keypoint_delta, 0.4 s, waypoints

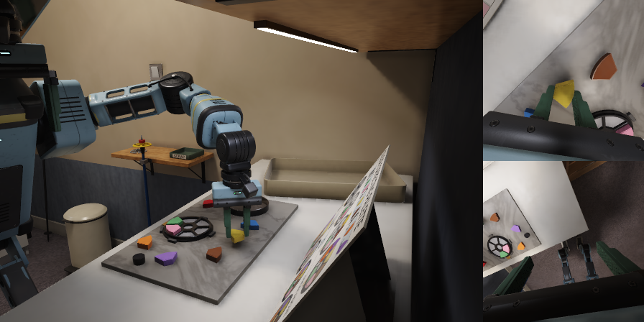R -342 81 493, 0 100 0, -63 0 -77, 110. L -15 374 734, 0 100 -1, -99 0 -14, 32. Base. Camera 1200, 0 26 96, 100 1 0

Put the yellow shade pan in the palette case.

R500500500 L474484514521500475483499529 B500500500
